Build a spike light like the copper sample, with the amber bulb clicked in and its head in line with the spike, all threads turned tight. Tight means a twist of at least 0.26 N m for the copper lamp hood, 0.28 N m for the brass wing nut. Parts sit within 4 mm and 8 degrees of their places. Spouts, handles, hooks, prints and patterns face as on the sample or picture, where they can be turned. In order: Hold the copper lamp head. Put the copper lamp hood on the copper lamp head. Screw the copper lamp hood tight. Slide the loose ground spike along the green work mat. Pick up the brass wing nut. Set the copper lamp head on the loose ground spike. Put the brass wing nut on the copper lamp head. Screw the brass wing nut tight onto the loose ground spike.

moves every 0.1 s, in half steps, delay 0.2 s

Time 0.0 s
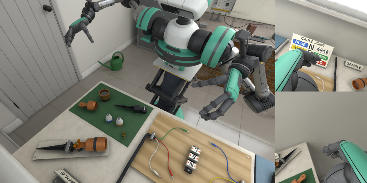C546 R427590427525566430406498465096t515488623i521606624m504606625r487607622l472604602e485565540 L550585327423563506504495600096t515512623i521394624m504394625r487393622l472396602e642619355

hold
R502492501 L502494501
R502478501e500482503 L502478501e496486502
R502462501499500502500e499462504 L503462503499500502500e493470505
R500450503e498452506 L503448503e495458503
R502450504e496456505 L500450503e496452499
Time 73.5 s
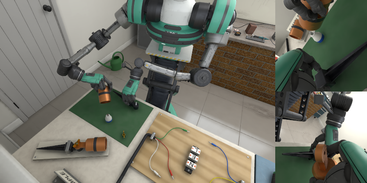C546 R458637384535592482593468517033t520524624i524568625m507574624r490544555l478542551e442604462 L491654383516598486565500576015t515474624i515432625m506457566r490460558l479460553e584619395

L491512511502528501500
L496510505502518501500
L500506500500508500500m500499499r500498499
hold
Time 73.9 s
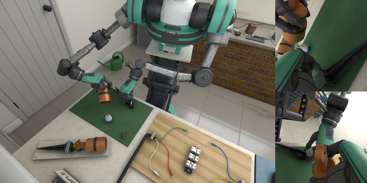C546 R458637384535592482593468518033t520524624i524568625m507574624r490544555l478542551e442604462 L487657388512598483582500557015t515474624i515432625m506456563r490458556l478459551e585618393

L500506500
hold
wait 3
R497500500
hold
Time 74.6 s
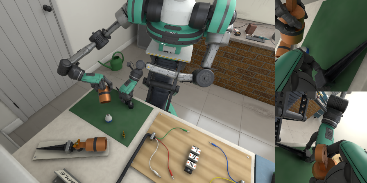C546 R458637384535592482593468518033t520524624i524568625m507574624r490544555l478542551e442604462 L487657388511598482584500554015t515474624i515432624m506455562r490457556l478458551e586618393

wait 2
Lt502479494i504521494
L500504500t500501500i500501500
Li500499500
Lt500501500i499499500
Lt500501500i500498500
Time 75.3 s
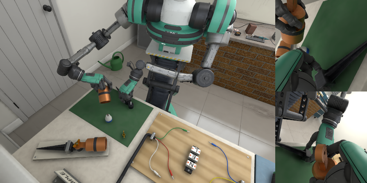C546 R458637384535592482593468518033t520524624i524568625m507574624r490544555l478542551e442604462 L487657388511598482584500554018t515476624i515431625m506455562r490457556l478458551e586618393

L503498500t500502500i500498500
L501484498t500509500i500491500m500501504r500502504l501502502
L501466496502502501500t500507500m500502507r500501503l501503503
L500444484503506500500i500495500m500501508r500502507l500502505
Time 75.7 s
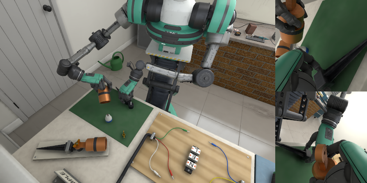C546 R458637384535592482593468517033t520524624i524568625m507574624r490544555l478542551e442604462 L487657388511598482584500554022t515478624i514428625m506455562r490457556l478458551e586618393

L500430469504508501500t500495500i500504500m500500508r500501508l500501507
L498428442506512502500t500494500i500510500r500501506e504468460
L500436418509516502500i500510500m500500503
L501450400510518503500t500496500i501505500
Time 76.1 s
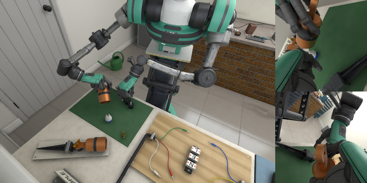C546 R458637384535592482593468518033t520524624i524568625m507574624r490544555l478542551e442604462 L487645383510598484587500550026t515481624i514424625m506456573r490460565l478462558e586616390

R504498498497498500500 L499466393509518505500i500503500
R521498494486490501500 L499482391509518505500t500497500i500502500
R541500487476482501500 L500494389509518505500t500501500i500500501
R569502479470480502500 L500506389509516505500t501491498i502509498m500500499r500500499l501499499
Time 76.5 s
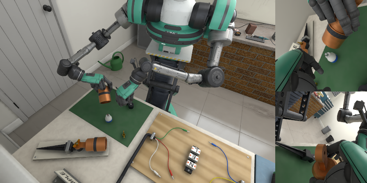C546 R458637383535592481593468519033t520524624i524568625m507574624r490544555l478542551e442604462 L486636362506599489593499538018t515477624i515431625m506457574r490460566l478461560e588608381

R589502469469480503500 L502518393509516505500t500499500i500501500m499500500r500501500
R597500466469480503500 L502534409507518503500t500495499i500507498m500500499r500500499
R600500465470478502500 L501546429506518505500t501488497i502513496m500500497r500500497l500500498
R599502467470478502500 L498546458506514505500t500501501i500497501m500500501r500500501l500500501
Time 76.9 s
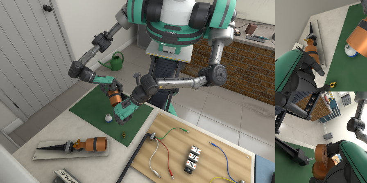C546 R474637377537587467589477539033t520524624i524569625m507574624r490544555l478542551e445608461 L486639339503600496597498525011t515473623i516435625m506457574r490460566l479461559e586601376

R592502469470480502500 L500538482503510503500m500500502
R558498483482488500500 L500522497502506501500i498490502r500500502
R521496494493496499500
hold
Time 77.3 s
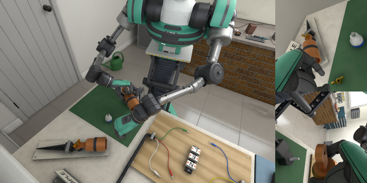C546 R494638370542579456582488556033t520524624i524569625m507574624r490544555l478542551e452614456 L486648331500600500599500516011t515472624i516435625m506457574r490460566l479461560e581599376

hold
R499500502
hold
R500500503 L501500498
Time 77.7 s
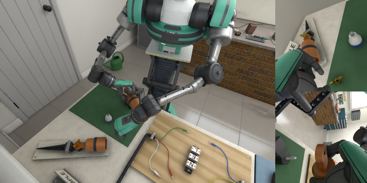C546 R495638370543578455582488557033t520524624i524569625m507574624r490544555l478542551e453614455 L485648331500600500599500515013t515473624i515433625m506457574r490460566l479461560e581599376

hold
hold
hold
L502508501
L500520503500502500500
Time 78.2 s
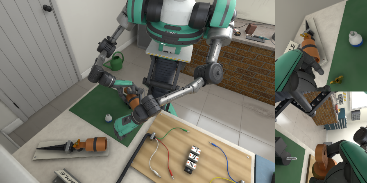C546 R495638370543578455582488557033t520524624i524569625m507574624r490544555l478542551e453614456 L486648331500600500599500515013t515473624i515433625m506457574r490460566l479461560e581599376

L500534503
L499540502500502500500t500497500i500502500
L499536502500502500500t500496500l500500499
Rt497536485i499490498m498478491 L499526502t501492498i501506499m500500498r500499498l500500498
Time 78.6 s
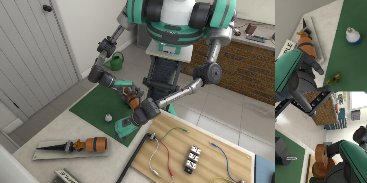C546 R495638370543578455582488556033t520524624i524569625m507574624r490544555l478542551e453614456 L486654331500600500599500514013t515473624i515433625m506457574r490460566l479461560e580600377

L502514501t500499500i499500500m499500500r500499500l500501500
Lt500496499i500503499m500500499r500500499l500501500
Lt499503501i499499501m500500501r500500501l500500501
hold
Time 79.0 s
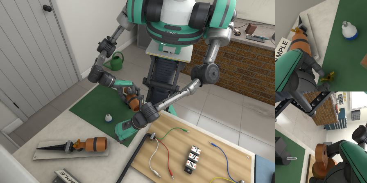C546 R495638370543578455582488556033t521524624i524569625m507574624r490544555l478542551e453614456 L485658331500600500599500513007t516468624i515436625m506457574r490459566l479461559e578601378

Lt500500501i500500501
R503502500 Lt500495500i501506500
R504504498497498500500 L498500499t500494500
R509508495494496501500 Lt500494500i501506500
R513512493494494501500 Lt500495500i501506500
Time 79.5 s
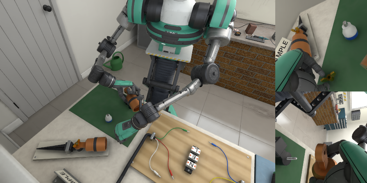C546 R495638370543578455582488557033t521524624i524569625m507574624r490544555l478542551e453614455 L485658331500600500599500513003t515466625i516439626m506457574r490459566l478461560e579601378

R516516493494494501500 Lt500495500i501506500
R518518491493496499500 Lt499495500i500506500
R516524493492496501500 Lt500497499
R512526494493494502500 L502500501498500499500t501493497i501508496m500500498r500500498l501500498
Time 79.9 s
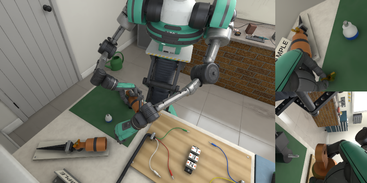C546 R498641368544577453579491560033t521524624i524569625m507574624r490544555l478542551e454615454 L485658331500600500599500513000t515461625i517445626m506457574r490459566l478461560e578601378

R507524498494494501500 L502494501497504500500t502488495i502512495m500500497r500500497
R504520498494496501500 L502486501496510502500t502487495m500500497l501500497
R500514500494496501500 L502476504493520502500t501487495i502512495m500500497r500500497
R500508500 L505466509491530505500m500500497r500500497l501500497
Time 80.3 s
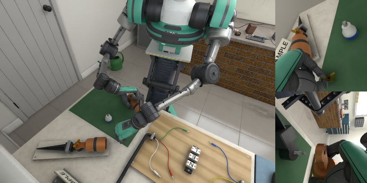C546 R501647367546574451577494564033t521524624i524569625m507574624r490544555l478542551e457617453 L485658331500600499599500511000t515460624i516446626m506457572r490459564l479461558e579601378

L509460515491534505500i502513495m500500497r500500497
L513454519489534504500e530496486
L518448525489534504500t502488496m500500497r500500497l500500498
L523444532489536504500
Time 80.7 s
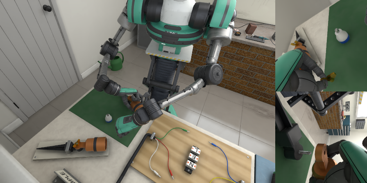C546 R501649367546574450576496565033t521524624i524569625m507574624r490544555l478542551e457617454 L487650333496600492599504490000t515460624i516446626m506456568r490460561l480461555e582601377

L527438537491536505500m500500497r500499497l500499498
L530434542491536505500
L533432548492534504500m500499498l500499499
L535432549490534502500m500499498r499499499
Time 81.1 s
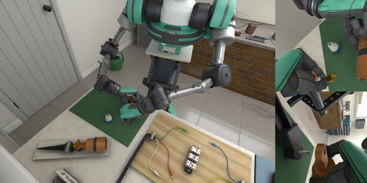C546 R501649367546574451576496565033t521524624i524569625m507574624r490544555l478542551e457617454 L491638340489598485593505464000t515460624i516446626m506456565r491459558l479460552e590600374

L536434550489534504500
L535438549491536505500r499499499l500499499
L532444546492536504500
L530448542490534502500
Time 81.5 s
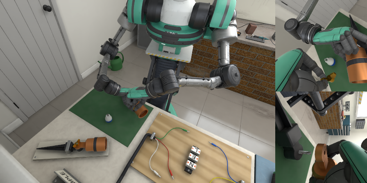C546 R501649367546574450576496565033t521524624i524569625m507574624r490544555l478542551e457617454 L499624350481596481581504441000t515460624i516446626m506455563r490458557l479459552e599600372

L527454537490534502500
Rt495535485i498490497 L523458532492536504500
L520466526491536505500
L516472521489534504500
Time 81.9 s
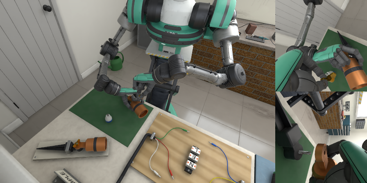C546 R501649367546574450576496565033t521524624i524569625m507574624r490544555l478542551e457617454 L505613358473594479563501422000t515460624i516446626m506455563r490458556l478458551e603598371

L511478514490534502500
L507486508492532504500
L503494503495520503500
L502498501
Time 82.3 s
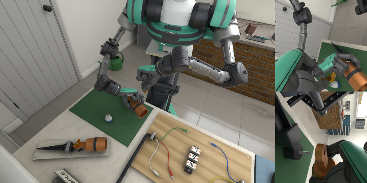C546 R501649367546574450576496565033t521524624i524569625m507574624r490544555l478542551e457617454 L508607362464591480541496409000t515460624i516446626m506455563r490458556l478458551e603595370

hold
hold
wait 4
R503508497
R505518497
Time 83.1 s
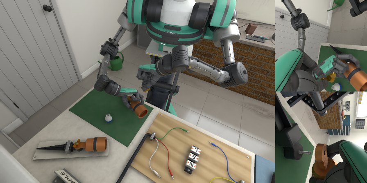C546 R501649367546574450576496565033t521524624i524569625m507574624r490544555l478542551e457617454 L508607362462591481536495407000t515460624i516446626m506455563r490458556l478458551e603595369

R504516498
R500510500
R500514500
R500518500
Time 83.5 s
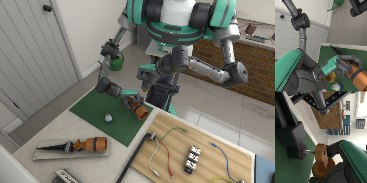C546 R501652366546574450576496565033t521524624i524569625m507574624r490544555l478542551e458618453 L508607362462591481536495407000t515460624i516446626m506455563r490458556l478458551e603595369

R499514502
hold
hold
hold
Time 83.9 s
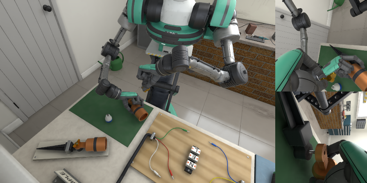C546 R501655366546574451576496565033t521524624i524569625m507574624r490544555l478542551e459618453 L508607362462591481536495407000t515460624i516446626m506455563r490458556l478458551e603595369

R502506501500498500500
R502516501
R500520500
R500518500t497527491i499492498m499483493
R500512500t498510498i500497499m500494498
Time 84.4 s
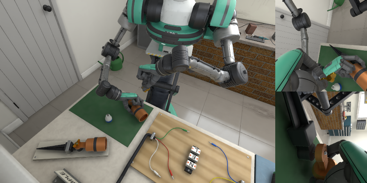C546 R501657366547574451575496566033t521524624i524569625m507574624r490544555l478542551e459618453 L508607362462591481536495407000t515460624i516446626m506455563r490458556l478458551e603595369

Rt500499500i500501500m500501500
Rm500501500
Rt500499500i500503500m500501500
Rt500498500i500504500m500502500
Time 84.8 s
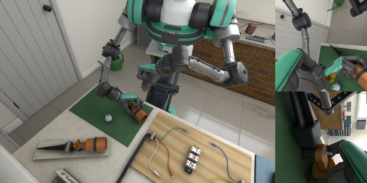C546 R501659366547573451575496566036t521522624i524569625m507576625r490544555l478541551e460619453 L508607363462591481536495407000t515460624i516446626m506455563r490458556l478458551e603595369

Rt499493500i500508501m500505500r500499502l500499501
Rt496485500i500515501m499512500l500499504
Rt495479500i500522500m499515500r500498506l500499503
Rt496487500i500523499m499509500r500499503l501499506
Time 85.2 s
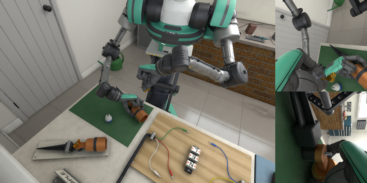C546 R501659366547573451575496566044t520518624i524572625m507580625r490543557l478541552e460619453 L508607362462591481536495407000t515460624i516446626m506455563r490458556l478458551e603595369

Rt498497500i500517498m500501500r500497504
Ri500501500m500497500r500498505l501499504
Ri500493501r500498505 Lt503488496r500499500
Ri500492501r500500505
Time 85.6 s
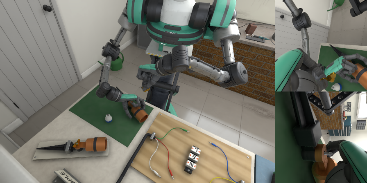C546 R501659366547573451575496566076t515503624i523597624m506591625r490540561l478539558e460619453 L508607362462591481536495407000t515460624i516446626m506455563r490458556l478458551e603595369

Rt500501500r500500505
Rr500501505
R502502501r500502505
hold
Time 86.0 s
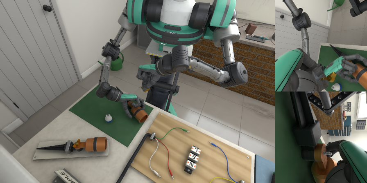C546 R501659366547573451575496566070t515505624i523589625m506589625r490539565l479539559e460619453 L508607362462591481536495407000t515460624i516446626m506455563r490457556l478458551e603595369

hold
R502502501
R502500501r499501502
R502494501
R500488500
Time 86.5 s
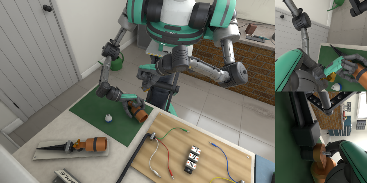C546 R501658366547573451575496566069t515505624i523589625m506589625r490541568l479539559e459619453 L508607362462591481536495407000t515460624i516446626m506455563r490457556l478458551e603595369

R500480500r500500499
R499472502
R497464507500502500500r500500498
R488460518497502500500
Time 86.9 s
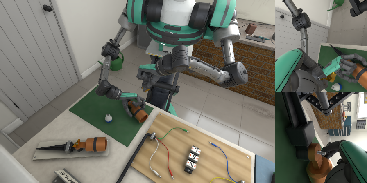C546 R501655366547574451575496566069t515505624i523589625m506589625r490541568l479539560e459618453 L508607362462591481536495407000t515460624i516446626m506455563r490457556l478458551e603595369

R469458547493506497500r500499498
R452456575488510493500t500504500i500496500m500497500e459484601 L499500502501500498500
R442462590485512493500t500506500i500494500m500495500 L491512508505496494500
R442470590485512493500t500506500i500494500m500495500 L482528516510488490500
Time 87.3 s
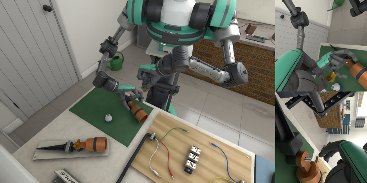C546 R497647373546571447578497563069t515505624i523589625m506589625r490540567l479539559e455617459 L508607362462591481536495407000t515460624i516446626m506455563r490457556l478458551e603595369

R455480572487510494500t500506500i500494500m500495500 L467554525516482487500
R469488547488508496500m500495500 L456572532521478484500
R484494523t500504500m500498500 L451584535524476480500
Rt501515499i500492500m500493499r500500498l500501498 L450590536524476480500e460522521
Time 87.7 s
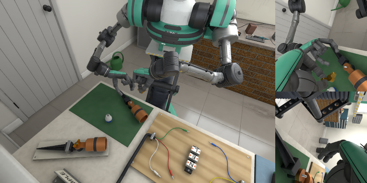C546 R486640389544563436583500556054t515513624i523581625m506582625r490540566l479539559e449611484 L503616367471595486544501410000t515460624i516446626m506455563r490457556l478458551e599597371

Rt500503500i500498500m500498500r501500500l500501500 L451590535522476482500e461522523
Rt499496500i500502500r500500501l500500501 L458586530521476484500
Rm500502501r500500501 L474568520514484489500
R500500500 L487546510507492495500
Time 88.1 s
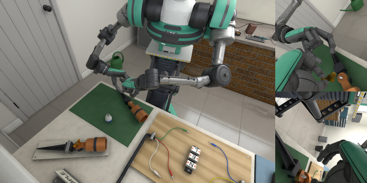C546 R485640391543562434583501555042t516521624i523576625m506578625r490540565l479540559e449610488 L493635375487599500560508420000t515460624i516446626m506455563r490457556l478458551e590602375

L495522503
L499508502
hold
hold
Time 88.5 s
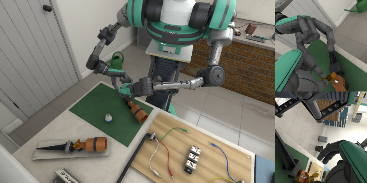C546 R485640391543562434583501555050t515514624i523579625m506579625r490540566l478539560e449610488 L490643377491600505565509424000t515460624i516446626m506455563r490457556l478458551e586605378

L500502500495500496500
L500506500493500492500
L499506502
L500506500
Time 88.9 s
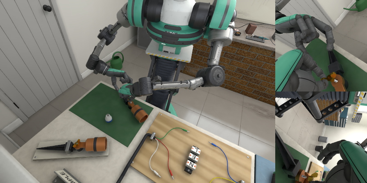C546 R485640391543562434583500555050t515514624i523579625m506579625r490540566l478539560e449610488 L490644377493600502565507424000t515460624i516446626m506455563r490457556l478458551e586605378

L500510500
L500512500
L500508500
hold
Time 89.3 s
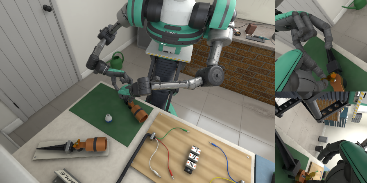C546 R485640391543562434583500555050t515514624i523579625m506579625r490540566l478539560e449610488 L490646377494600502565505424000t515460624i516446626m506455563r490457556l478458551e585604378

hold
hold
R503516497 L500506500
R508534491t500504500i500498500m500497500 L500510500t501491497i501509497
R511556486501502498500t500506500i500496500m500495500 L500508500t500497499i500503499
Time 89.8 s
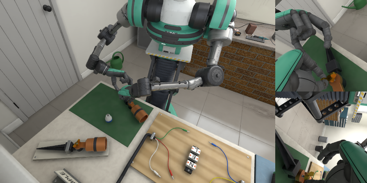C546 R485640391543562434583500555050t515514624i523579625m506579625r490540566l478539560e449610488 L490647377494600502565505424000t515460624i516446626m506455563r490457556l478458551e585605379

R514572483i500496500m500495500 Lt500501500i500499500
R510564488500502500500t500504500i500496500m500495500 Lt500501500
R505546494500502500500t500503500i500496500m500495500 Lt501502500i500498500
R501524498t500503500i500496500m500495500 L502498501t501502500i500498500
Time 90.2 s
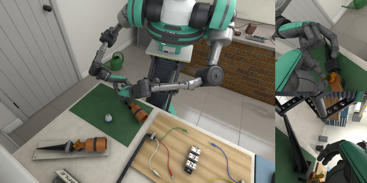C546 R487651388543562434584499555042t515519624i523576625m506575625r490540566l478539560e452614486 L490648377494600502565505424000t515461624i516445626m506455563r490457556l478458551e585605379

Rt500503500i500496500m500495500 L502494501t500506500i499494500m500500502r500501501l500501501
Rt500503500i500496500m500495500 L505488504498500496500t500509500i499491500m500500504r500502504l501503503
Rt500499500i500496500m500500499 L509482508498500493500m500501504r500501503l500502505
Ri500496500m500501499 L510484510498500493500t500504500m500502505r500501506
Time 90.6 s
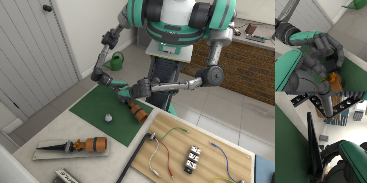C546 R488658387543561434584499554034t515522624i523571625m506569626r490540566l478539560e454616485 L490648377494600502565505424001t516464624i516442626m506455563r490457556l478459551e585605379

Ri500496500 L508488509498494493500i500499500m500500504r500501505l500500502
R500502500t501517497i500495499m500492498r500500499l501500499 L505492507499456494500t500505500i500494500m500500502r500501505l501500502
R500504500t503533490i499488496m500484495r500500497l501500497 L502494501500414497500t500507500i500493500m500500502r500500502
R502506501t505543482i498481493m499480492 L503498500500392500500m500500502r500500502l501500502
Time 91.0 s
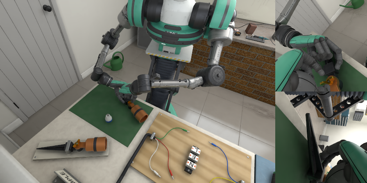C546 R488658387543562434584499554033t515520624i523567625m506569625r490540566l478539560e454616485 L492645379499600500566500425010t515471624i515435626m506457570r490460563l478461556e586604378

R502508501r500500497l501500497 L502500501499388502500m500500502
Rt506542481i497481493m499480491r500500497 L500502503499390502500m500500502l500500502
Rr500500497l500500498 L497500503499390502500t500501500m500500502
Ri498480493r500500497l500500498 L497502500499388502500
